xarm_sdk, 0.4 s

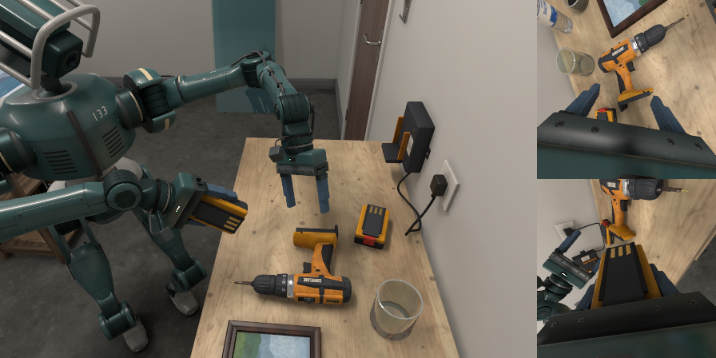R 487 160 168, 26 78 -56, -25 -51 -82, 72. L 592 312 161, 44 -19 -88, -90 -13 -42, 89. Camera 962 -82 695, -60 47 -65, 64 77 -3
right.set_servo_cartesian([486.5, 159.6, 168.1, -124.3, 3.5, -20.7])
right.set_gripper_position(555)
left.set_servo_cartesian([591.6, 312.0, 160.6, -154.5, -13.0, -87.8])
left.set_gripper_position(685)

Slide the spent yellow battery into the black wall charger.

right.set_servo_cartesian([493.2, 155.6, 174.8, -127.2, 6.2, -20.9])
right.set_gripper_position(479)
left.set_servo_cartesian([566.6, 307.3, 192.7, -148.1, -7.3, -104.3])
